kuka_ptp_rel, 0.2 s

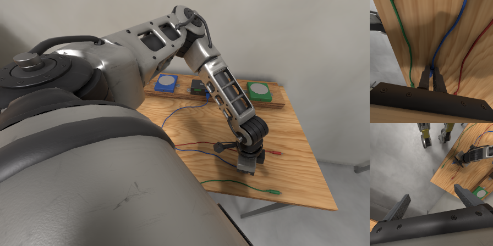R joints 151 29 -118 89 -39 99 -129, 379 -139 477, 0 0 -100, 0 100 0, 110. L joints 88 32 -124 114 -119 46 -144, 367 77 21, 14 -22 -97, 85 53 0, 10. Torso joints 464. Base. Head 53 52. Camera 86 60 510, 37 49 -79, 80 -60 0

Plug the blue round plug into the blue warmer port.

R: PTP_REL {A1 -0.02, A2 -0.07, A3 0.01, A4 -0.05, A5 0.01, A6 0.00, A7 0.00}
L: PTP_REL {A1 2.30, A2 3.43, A3 0.90, A4 3.60, A5 0.52, A6 2.42, A7 3.72}
L: GRIP(0.0)
